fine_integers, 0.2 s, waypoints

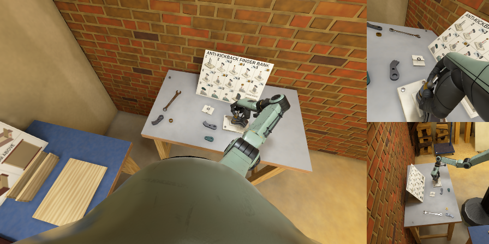R 643 -280 932, -10 20 -98, 85 52 2, 9, tips 22 36 128, 24 74 131, 8 54 77, -13 51 69. Base. Camera 99 3 1709, 53 3 -85, 5 -100 0
64275,-28001,93224,-14404,-25748,-1842,912,2222,3587,12850,2389,7448,13096,810,5370,7663,-1333,5077,6905,0,0,0

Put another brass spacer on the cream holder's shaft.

64286,-28013,92469,-14407,-25742,-1878,0,2222,3804,12731,2471,7004,12863,810,5369,7670,-1333,5177,6804,-5,0,1
